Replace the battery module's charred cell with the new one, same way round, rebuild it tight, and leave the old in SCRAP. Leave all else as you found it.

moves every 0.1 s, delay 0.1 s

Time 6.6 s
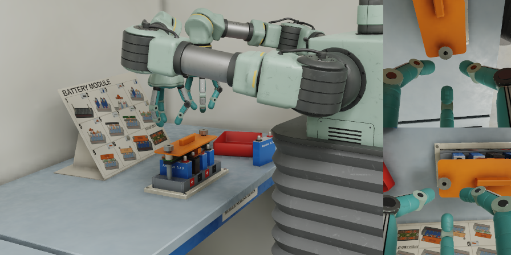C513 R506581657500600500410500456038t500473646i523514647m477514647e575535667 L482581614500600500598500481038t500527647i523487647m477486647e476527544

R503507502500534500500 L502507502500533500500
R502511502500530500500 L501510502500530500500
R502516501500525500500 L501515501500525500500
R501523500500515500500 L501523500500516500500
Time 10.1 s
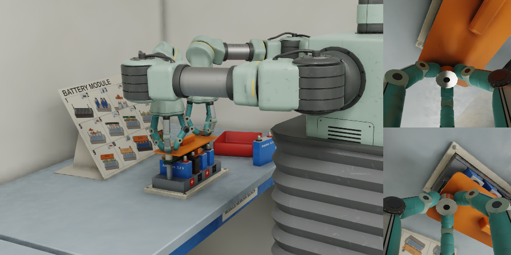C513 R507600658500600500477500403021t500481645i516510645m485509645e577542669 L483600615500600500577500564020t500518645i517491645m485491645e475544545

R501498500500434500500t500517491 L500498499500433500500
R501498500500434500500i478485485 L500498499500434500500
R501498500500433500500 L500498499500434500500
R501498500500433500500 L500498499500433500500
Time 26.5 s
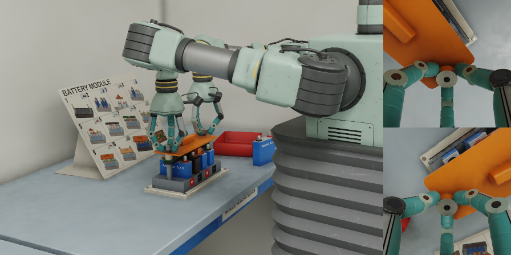C513 R507600658500600500400500504022t500481645i516509646m484509646e576548668 L482599615500600500578500437022t500520645i517491646m484491645e478526546

Li488506494m510505495
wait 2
R501498499500488500500 L501498499500488500500
R501498499500466500500 L501498499500466500500e499509501
R501498499500446500500 L501498499500446500500
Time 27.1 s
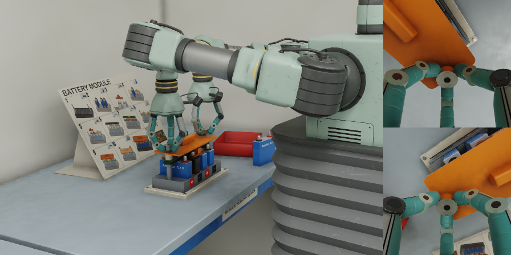C513 R507600658500600500402500480022t500481646i516509646m483509646e577547668 L482599615500600500590500457022t500520645i517491645m484491645e478526546

R501498499500436500500 L501498499500436500500
R501498499500433500500t500510495m513493493 L501498499500433500500t500492497i487505494m511506494
R500498499500433500500t500511495i486491492m515492492 L501498499500433500500t500490496i485506493m513507493
R500498499500433500500t500513494i484490491m517491491 L501498499500433500500t500489495i483507491m515508491
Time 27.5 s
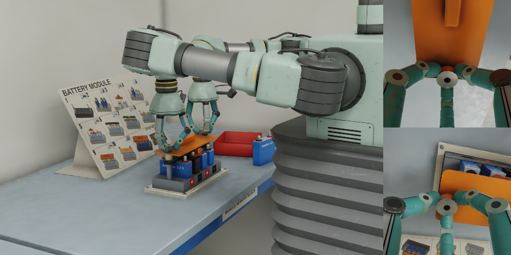C513 R507600658500600500440500420022t500481645i516509646m484509646e577542669 L482599615500600500596500528021t500520645i517492645m484491645e477529546

R500498499500434500500i483490490m518491490 L501498499500434500500t500488494i482508490m516509490
R501497499500434500500m517491490 L501498499500434501500
R501497499500434500500 L501498499500434501500
R501498499500433500500e498494498 L501498499500433500500t500489495
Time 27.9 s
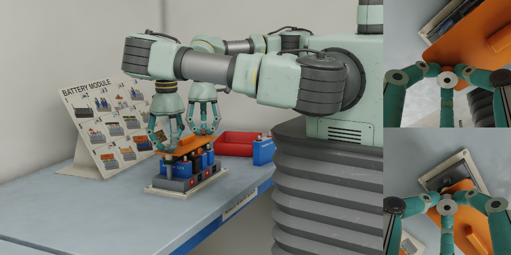C513 R507599658500600500517500402021t500481645i516509646m484509646e577537669 L482599615500600500545500589021t500519645i516491645m484491645e476532545

R501498499500433500500 L500498498500433500500
R501498499500433500500 L501498498500433500500e499514501
R501497499500434500500 L501498499500433500500
R501497499500434500500 L501498499500433500500
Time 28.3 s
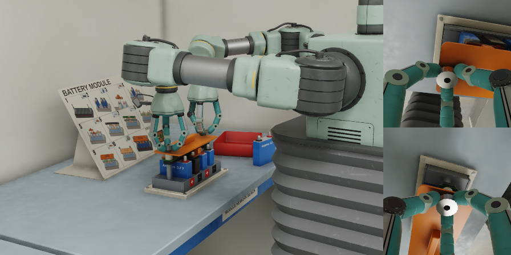C513 R507599658500600500590500456021t500481645i516509645m484509646e577535668 L482599615500600500454500589021t500519645i516492645m484491645e476536545

R501498499500433500500 L500498499500434500500
R501497499500433500500 L501498499500434500500
R501497499499433500500 L501498499500433500500
R501497499499434500500 L501498499500433500500
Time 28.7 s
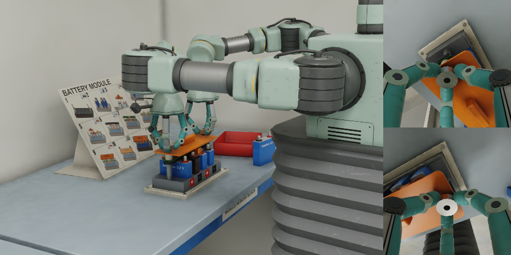C513 R507599658500600500596500527021t500481645i516508645m484509646e576531668 L482599615500600500407500537021t500519645i516492645m484491645e475540545

R501497499500434500500 L501498499500433500500e502517505
R501497499500434500500 L501498499500434500500i482507491m516510490
R501497499500433500500 L501498499500434500500
R501498499500433500500 L501498499500434500500
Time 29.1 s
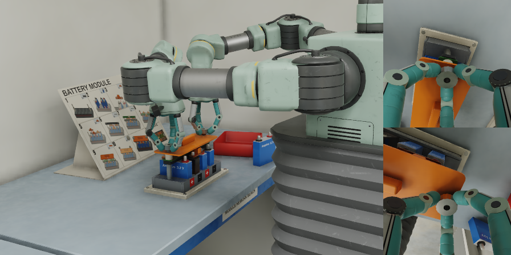C513 R507599658500600500546500589021t500481645i516508645m484509646e576528667 L482599615500600500410500456021t500519645i516491645m484491645e475545545

R501497499500433500500 L501498499500433500500
R501497499500434500500 L501498499500433500500
R501497499500434500500 L501498499500433500500
R501497499500446500500 L501498499500446500500
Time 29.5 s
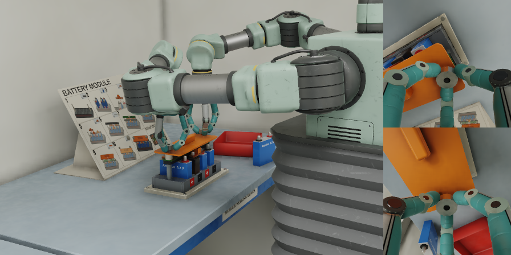C513 R507599658500600500456500590021t500481645i516508645m484509646e576526667 L482599615500600500482500402021t500519645i517491645m484491644e476550545

R501498499500467500500 L501498499500468500500
Lt500491496i485505492m513508492
Lt500494497i487503494m510507494
Rt500509496i489495495m511493494
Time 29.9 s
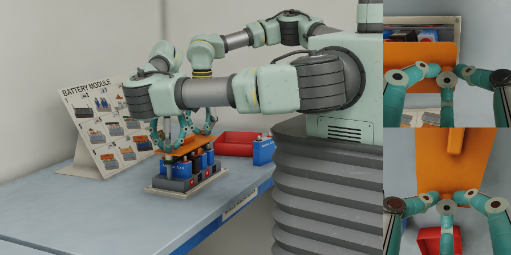C513 R507599658500600500440500580021t500481645i516508645m484509646e576525666 L482599615500600500500500400021t500519645i516491645m484491645e476552546

Ri488495494m512492493 Lt500494498i488503495
Rt500505498i494497498m506496497 Lt500496499i494502498m506503498
Rt500501500i499500500m501500500 Lt500499500i500501500m501500500
Rt500499500i501501500m499501500 Lt500501500i501500500m499499500
Rt500498500i502501500m498501500 Lt500502500i502499500m498498500
Rt500497499i503502499m497502499 Lt500503499i502499499m498498499
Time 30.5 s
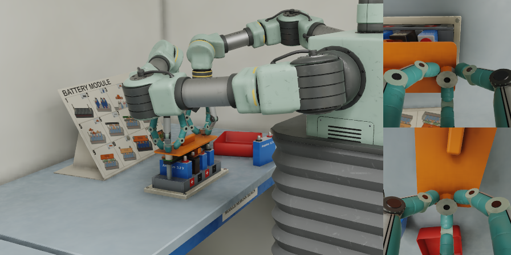C513 R507599658500600500440500580026t500478646i518509646m482510646e576525666 L482599615500600500500500400026t500521646i518490646m482490645e476552546

Rt500497499
Ri503502500m497502500 Lt500501500i503498500m498499500
Rt500498501i503502501m497502501 Lt500502501i503498501m497499501
Rt500498501i503502501 Lt500503501i503498501m497498501
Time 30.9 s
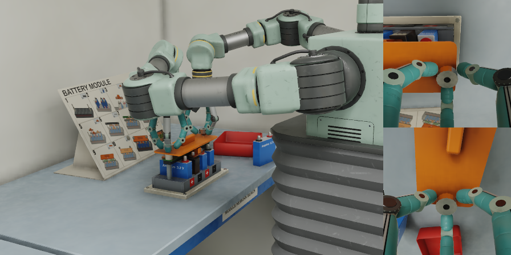C513 R507599658500600500440500580034t500475646i521512646m478512646e576525666 L482599615500600500500500400032t500524645i521488646m479488645e476552546

Rt500498501 Lt500503501m497498501
R501498499500512500500 L501498499500512500500m498499501
R501498499500534500500i501501500e498510500 L500498499500534500500i501499501
R501498499500555500500m499501500 L500498499500554500500
R502499499500564500500 L500499499500564500500
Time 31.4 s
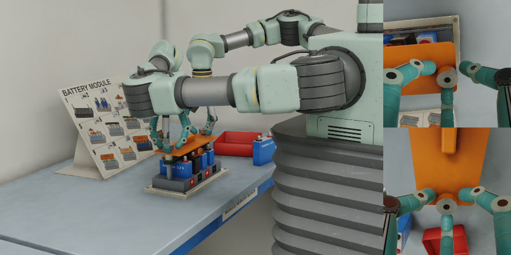C513 R507599658500600500461500592037t500474646i523513646m477513646e576527667 L482599615500600500476500403037t500526646i523487647m477487646e476549545

R501498499501566500500 L501498499500566500500
R501499499501566500500 L501499498500567500500
R501499499500567500500 L501499498500567500500
R501499499500567501500 L501499498500567500500
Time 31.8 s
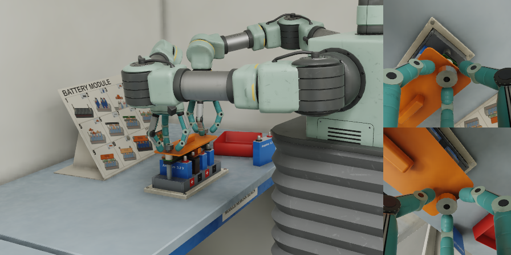C513 R507599658500600500541500591038t500474646i523513646m477514646e576529667 L482599615500600500412500452037t500526646i523487647m477487646e475543545

R501499499500567501500e498506500 L501498499501566500500e501491502
R501499499501566500500 L501498499501566500500
R501499499500566500500 L501499499500566500500
R501498498500566500500e497512500 L500498499500566500500
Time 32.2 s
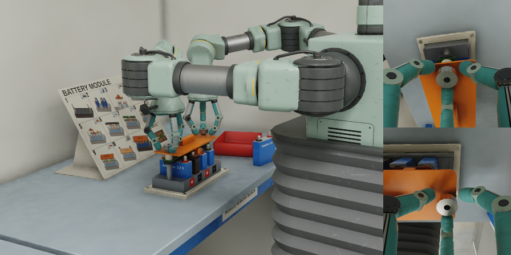C513 R507599658500600500595500531038t500474646i523513646m477514646e576531668 L482599615500600500405500532037t500527646i523487647m477487646e475539545

R501498499500567500500 L501499499500566500500
R501499499500567500500 L501499499500566500500
R501499499500567500500 L501499499500567500500
R501499499501566500500 L501498499501567500500
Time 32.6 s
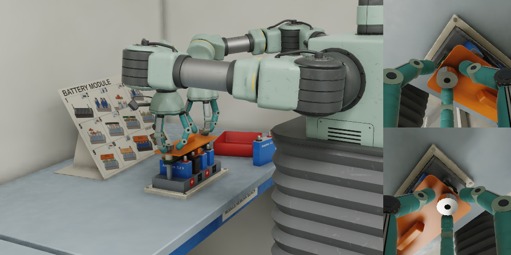C513 R507599658500600499587500451038t500474646i523513646m477514646e577535668 L482599615500600500459500591037t500527646i523487647m477487646e476535545

R501498499501566500500 L501498499501567500500
R501499498500566500500 L501499498500566500500
R501499498500567500500 L501498498500566500500
R501499499500567500500 L501498499500566500500
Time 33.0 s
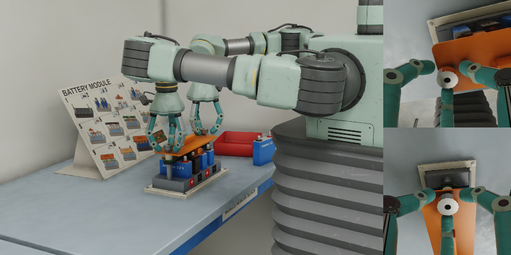C513 R507599658500600500512500401038t500474646i523513646m477514646e577538669 L482599615500600500549500587037t500527646i523487647m477487646e476531545

R501499499500567500500 L501498499500567500500
R501498499500566500500 L501499499500567500500e502498503
R501499498500566500500 L501499499500567500500
R501499499500566500500e496517497 L501499499500566500500e502499503
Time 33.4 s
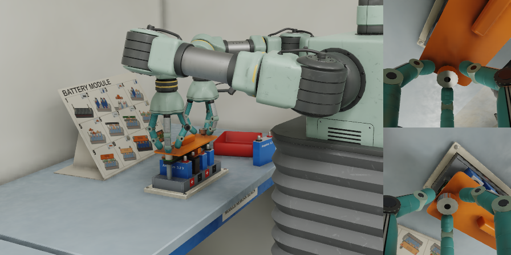C513 R507599658500600500435500424038t500474646i523513646m477514646e577542669 L482599615500600500598500522037t500527646i523487647m477487646e477529545

R501499498500566500500 L500499499500566500500
R501499499500567500500 L501499499500566500500
R501498499500554500500 L501498499500554500500
R501498499501532500500 L501498498500532500500
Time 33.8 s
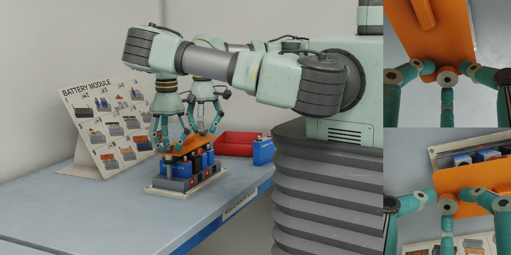C513 R507599658500600499400500494038t500474646i523513646m477514646e576547668 L482599615500600500584500446037t500527646i523487647m477487646e478526546

hold
R501499498500502500500
hold
L501499499500500500500
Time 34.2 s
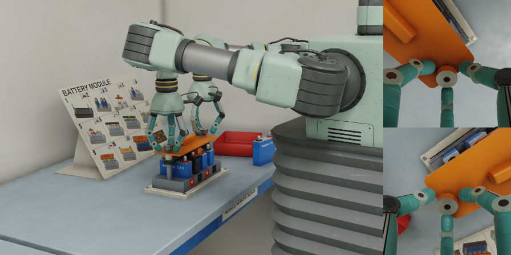C513 R507599658500600500400500504038t500474646i523513646m477514646e576548668 L482599615500600500578500437037t500527646i523487647m477487646e478526546

hold
Rt500508500i493496500m507496500 Lt500493501i492505500m506504501
Rt500511500i490495500m510494500 Lt500489501i490506500m510505501
Rt500503500i498499500m502499500 Lt500498499i496502498m503501499
Rt500504498i495497497m505497497 Lt500493497i490506495m510505495
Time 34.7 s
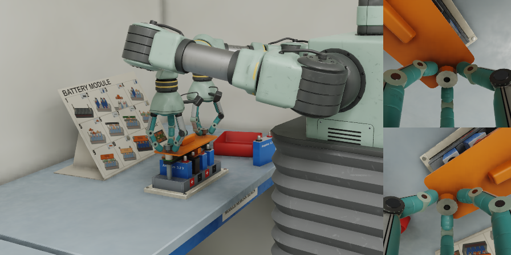C513 R507599658500600500400500504024t500480647i517510647m482510647e576548668 L482599615500600500578500437024t500520647i518490648m482490647e478526546

Rt500509495i488493493m512493493 Lt500488494i483510490m515509491
Rt500515492i481489489m519489489 Lt500489495i485509492m513508493
Ri483490490m517490490 Lt500491496
Rm516491491
Rt500513494 Li485507493
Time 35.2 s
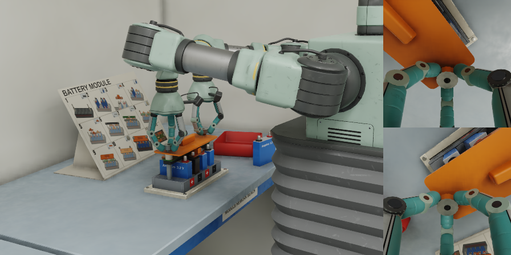C513 R507599658500600500400500504021t500481645i516509645m484509645e577548668 L482599615500600500578500437021t500519646i517491646m484491646e478526546

hold
R500497499500488500500 L500498498500488500500
R500497499500466500500 L500498498500466500500
R500497499500446500500 L500498498500445500500
R501497499500436500500 L500498498500435500500t500489495i483508491m514508492
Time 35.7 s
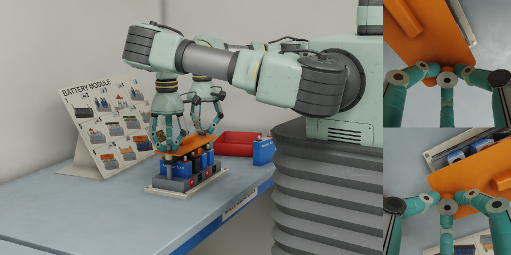C513 R507599658500600499404500470021t500481645i516509645m484508645e576546669 L482599615500600500594500466021t500519646i517491646m484491646e477527546

R501497499500434500500 L500498498500433500500t500488494i481509490m516509491
R501497499500433500500 L501498498500434500500t500486493i479510488m518511489
R501497499500433501500 L501498498500434500500m518510490
R501497498500433501500 L501498498500434501500
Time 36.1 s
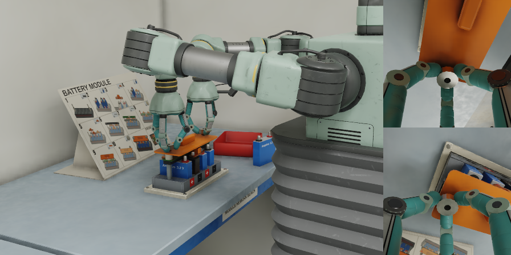C513 R507599658500600500457500410021t500481645i516510645m484508645e577541669 L482599615500600500589500547021t500518646i516492646m484491645e477529545

R501497498500434500500 L501498498500433501500
R501497498500434500500i484489491m517493491 L501498498500433500500e499512502
R501497499500434500500 L501498498500433500500
R501497499500433500500 L501498498500433500500
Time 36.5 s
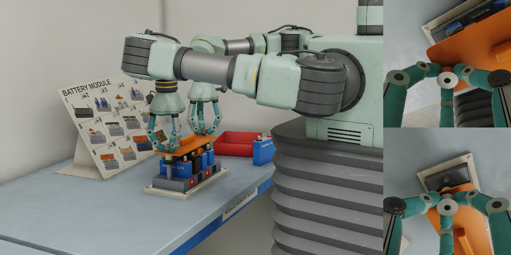C513 R507599658500600500537500407021t500481645i516509645m484509645e577536669 L482599615500600500525500597021t500518646i516492646m484491645e476532545

R501497499500433500500 L501498498500434500500
R501497499500433500500 L501498498500434500500
R501497499500434500500 L501498499500434500500e500514503
R501497499500434500500 L501499499500433500500
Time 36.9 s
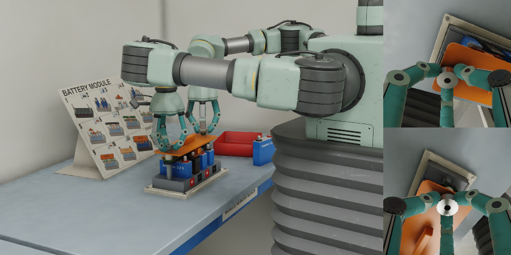C513 R507599658500600500594500465021t500481645i516509645m484509645e577533668 L482599615500600500446500584021t500518645i516491646m484491646e476536545

R501497499500434500500 L501498499500433500500i479508489
R501497499500433500500 L501498499500433500500
R501497499500433501500 L501498499500433500500
R501497499500433500500 L501499499500434500500
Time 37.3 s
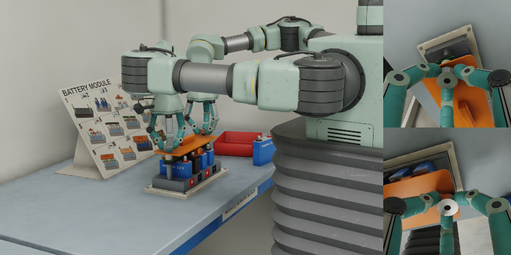C513 R507599658500600500589500546021t500481645i516509645m484509645e576530667 L482599615500600500401500516021t500518645i516491646m484490646e475540544

R501497499500434500500e496496497 L501499499500434500500e502516504
R501497499500434500500 L501499499500434500500
R501497500499433500500 L501499500500433500500
R501497500500433500500i485488490m518493491 L501499500500433500500
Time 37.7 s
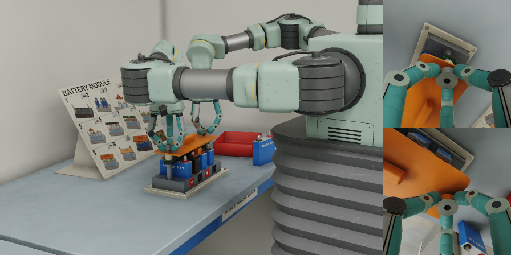C513 R507599658500600500527500596021t500481646i516509645m484509645e576528667 L482599615500600500421501439021t500518645i516491646m484490646e475545545

R501497499500433500500 L501499500499433500500
R501497499500434500500 L500499499500434500500
R501497499500446500500 L500499499500446500500
R501497499500468500500 L500499499500468500500
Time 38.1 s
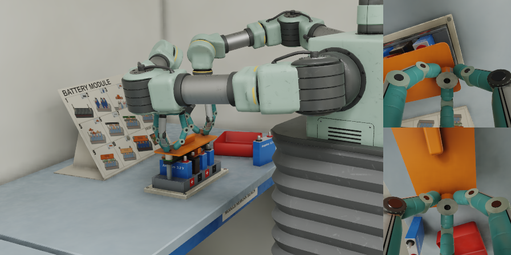C513 R507599658500600500450500586021t500481646i517508645m484509645e576526666 L483599615500600500489500401021t500518645i516491646m484490646e476550545

hold
Rt500511495i486492492m513494493
Rt500509496i489494494m510496495
R500498499500500500500
Ri488494494m510495495
hold
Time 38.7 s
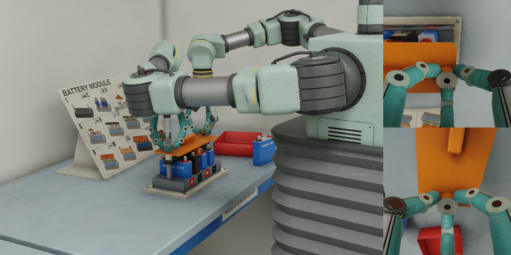C513 R507599658500600500440500580023t500480646i518508646m484510646e576525666 L482599615500600500500500400022t500519646i517490646m483490646e476551546

Rt500505498i494497497m505497498 Lt500493497i489505494m510506495
Rt500501500i500499500m501500500 Lt500501500i499500500m501500500
Rt500499500i501501500m499501500 Lt500501500i501499500m499499500
R501498499t500498500i502501500m498502500 Lt500502500i502499500m498499500
Rt500497500i503502500m497502500 Lt500503500i502498500m497498500
Rt500497500i503502500m497502500 Lt500505500i505497500m495497500
Lt500505501i505497500
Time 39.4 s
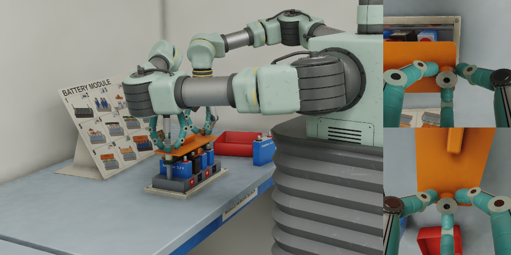C513 R507599658500600500440500580031t500476647i521510646m480512646e576525666 L482599615500600500500500400032t500524646i521488647m479488646e476551546

Rt500498499i502502500m497501500
Rt500498500i502502501 Lm498499501
Rm498501501 Lt500501500
Ri501502501m498501501 Lt500501500
Rt500499500
R501499499500512500500 L501498499500512500500
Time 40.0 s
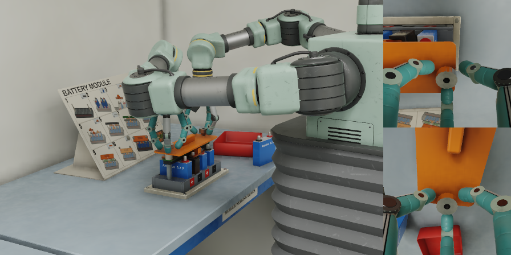C513 R507599658500600500440500580037t500474646i523513647m477513647e576525666 L482599615500600500500500400038t500527647i524486647m476486647e476551546

R501499499500534500500 L501498499500534500500e501497503
R501498499500554500500 L501498499500554501500
R501498499500564500500 L501499499500564500500
R501499499501566500500 L501499499500566500500
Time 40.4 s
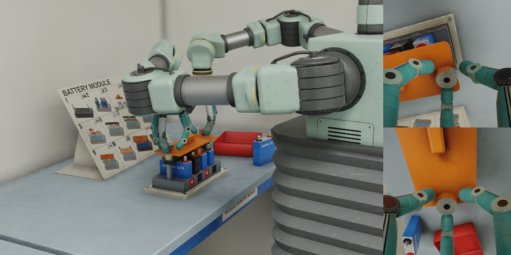C513 R507599658500600500490500600038t500473646i523513647m477513647e576526667 L482599615500600500448500415038t500527647i524486647m476486647e476548545

R501499499501567500500 L501499499500566500500
R501499498500567500500 L501498499501567500500
R501498499500567500500e499512501 L501498499501567500500
R501499499500567500500 L500498498500566500500
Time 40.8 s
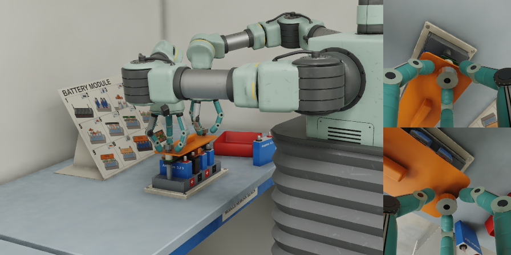C513 R507599658500600500559500581038t500473646i523513647m477513647e576528667 L482599615500600500404500471038t500527647i524486647m476486647e475542545

R501499499501566500500 L500499498500566500500
R501499499501566500500 L500499499500566500500
R501498499500566500500 L501499499500567500500
R501499499500567500500 L501498499500566500500
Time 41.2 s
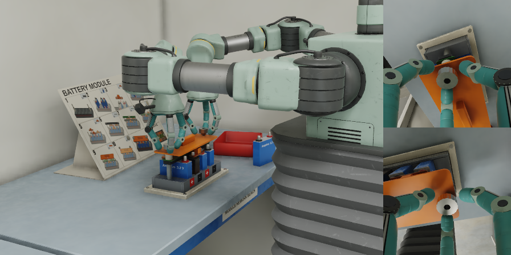C513 R507599658500600500599500511038t500473646i523513647m477513647e576532668 L482599615500600500414500551038t500527647i524486647m476486647e476537545

R501498499500567500500 L501498499500566500500
R501499499501567500500 L501498499501566500500
R501498499501566500500 L501499499501567500500
R501499498501566500500 L501499498500567500500e502495503
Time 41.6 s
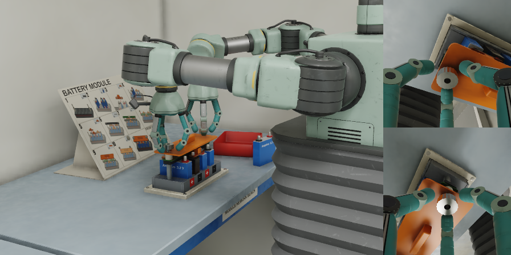C513 R507599658500600500568500426038t500473646i523513647m477513647e577534668 L482599615500600500490500599038t500527647i524486647m476486647e476533545

R501499498500566500500 L501499499500567500500
R501499498500566500500 L501498499500566500500
R501498499500567500500 L501498499500566500500
R501499499501567500500 L501498499500566500500
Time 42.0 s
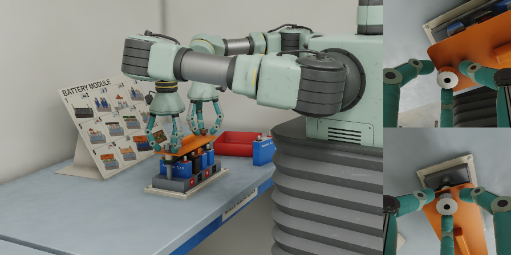C513 R507599658500600500492500400038t500473646i523513647m477513647e577538669 L482599615500600500566500575038t500527647i524486647m476486647e477530545

R501499499501567500500 L501499499500567500500
R501499499500566500500 L501499499500567500500
R501499498500566501500e497518498 L501499499500566500500
R500499499500566501500 L501498499500566500500
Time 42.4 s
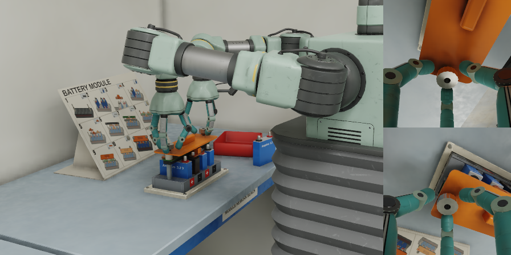C513 R507599658500600500428500431038t500473646i523513647m477513647e577542669 L482599615500600500599500512038t500527647i524486647m476486647e477527546

R501499499500566500500 L501499498500566500500
R501498499500554500500 L500498498500554500500
R501498498500532500500 L500499499500532500500
hold
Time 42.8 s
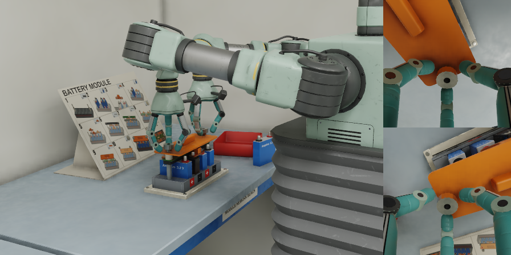C513 R507599658500600500400500502038t500473646i523513647m477513647e577547669 L482599615500600500579500439038t500527647i524486647m476486647e478525546

L501499499
L501499498500500499500
hold
hold
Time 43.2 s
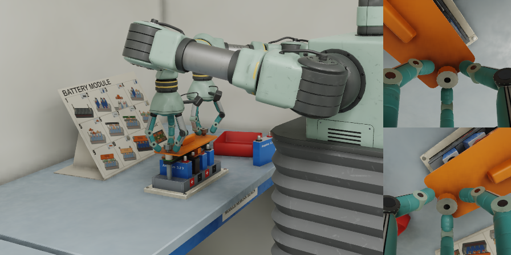C513 R507599658500600500400500504038t500473646i523513647m477513647e577547668 L482599615500600500578500437038t500527647i524486647m476486647e478525546

hold
Rt500508500i492495500m507496500 Lt500492500i493504500m508505500
Rt500503500i498498499m502499499 Lt500497499i498501499m502502499
Rt500506498i491495496m509495496 Lt500493497i491505496m509506496
Rt500504500i495497500m504497500 Lt500495500i496503500m505503500
